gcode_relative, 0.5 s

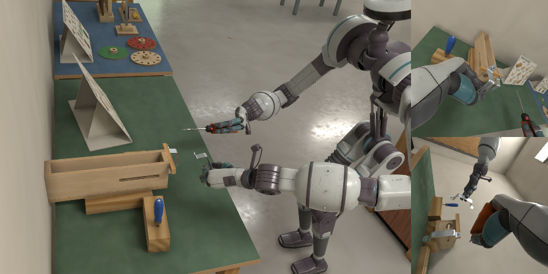R 702 10 999, 98 15 -14, -6 85 52, 36, tips 26 30 154, 30 87 155, 5 85 154. L 783 248 1007, 2 -90 -43, -95 -15 28, 2, tips 22 -47 153, 29 -69 155, 7 -69 154. Base. Camera 1145 1197 1888, -26 -76 -60, -97 23 13

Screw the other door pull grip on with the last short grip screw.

T1 G91 G1 X0.0 Y0.0 Z0.0 A0.0 B0.0 C0.0 S20.3
T2 G91 G1 X4.9 Y-16.7 Z-55.0 A-4.8 B-9.9 C-0.7 S0.0
